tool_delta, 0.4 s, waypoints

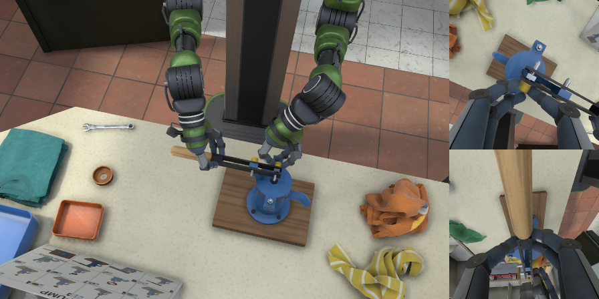R -16 1009 497, 36 93 -9, 23 1 97, 16, tips 0 -16 144, 12 17 146, -12 17 146. L 143 1010 489, -4 98 -20, -98 -8 -17, 5, tips 0 13 145, 12 -15 146, -12 -4 145. Camera 1277, 1 89 46, 100 -1 0

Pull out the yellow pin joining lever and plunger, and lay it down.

R500500499500500500485t500525488i500479491m500479491 L487495497500500500495t500494498i500506498m500500500
